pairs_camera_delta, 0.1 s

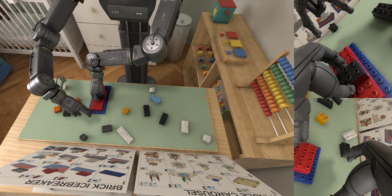R -323 64 664, -3 51 86, 92 35 -18, 81, tips 13 -11 103, 20 89 104, 5 89 105, -8 34 55, -18 33 50. L -275 -16 753, -4 51 86, 9 -86 51, 26, tips 13 -20 104, 19 -59 105, 6 -58 105, -9 -35 47, -18 -35 43. Base. Camera 700, 3 -51 -86

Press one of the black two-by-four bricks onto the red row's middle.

R: position x=+0 y=+1 z=+0 rotation rx=+0.1 ry=+0.1 rz=+0.0 thumb thumb_x=+0 thumb_y=+0 thumb_z=+0 index index_x=+0 index_y=+0 index_z=+0 middle middle_x=+0 middle_y=-1 middle_z=+0 ring ring_x=+0 ring_y=+0 ring_z=+0 little little_x=+1 little_y=+0 little_z=-1 | L: position x=+0 y=+6 z=+11 rotation rx=+0.1 ry=+0.1 rz=+0.0 grip=-14 thumb thumb_x=+2 thumb_y=-30 thumb_z=-12 index index_x=-2 index_y=+16 index_z=-5 middle middle_x=-1 middle_y=+15 middle_z=-5 ring ring_x=+0 ring_y=+0 ring_z=+0 little little_x=+0 little_y=+0 little_z=+0 | base forward=+0 left=+0 turn_left=+0.0
